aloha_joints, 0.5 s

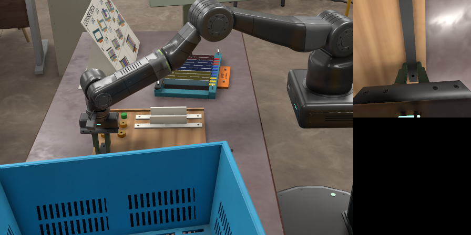R joints -21 82 28 0 70 -69, 777 208 22, 0 0 -100, 100 0 0, 21. Torso joints 481. Base. Camera 516 1531 951, 2 -85 -53, -100 -1 -2
[-0.369, 1.424, 0.486, 0.000, 1.229, -1.203, 0.19, 0.481, 0.000, 0.000, 0.000]

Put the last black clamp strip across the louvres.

[-0.350, 1.282, 0.606, 0.002, 1.252, -1.219, 0.00, 0.481, 0.000, 0.000, 0.000]
